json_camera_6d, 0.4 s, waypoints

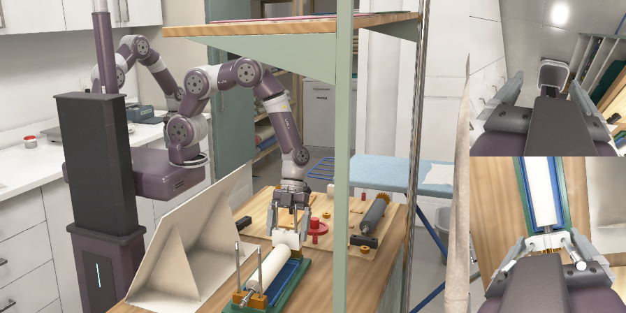R 146 220 1328, -13 99 -10, -90 -8 43, 89. L -238 -44 1996, 4 96 28, 88 10 -47, 94. Base. Camera 693, -5 -96 -28
{"right": {"position": [0.146, 0.220, 1.328], "rotation": [-0.416, -0.148, -0.897, -0.900, -0.075, 0.430], "gripper": 0.089}, "left": {"position": [-0.238, -0.044, 1.996], "rotation": [0.482, -0.269, 0.834, 0.875, 0.100, -0.473], "gripper": 0.094}, "base": [0.000, 0.000, 0.000]}

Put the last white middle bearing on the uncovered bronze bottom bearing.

{"right": {"position": [0.154, 0.177, 1.337], "rotation": [-0.376, -0.134, -0.917, -0.920, -0.063, 0.386], "gripper": 0.089}, "left": {"position": [-0.238, -0.044, 1.996], "rotation": [0.482, -0.270, 0.834, 0.875, 0.099, -0.473], "gripper": 0.094}, "base": [0.000, 0.000, 0.000]}
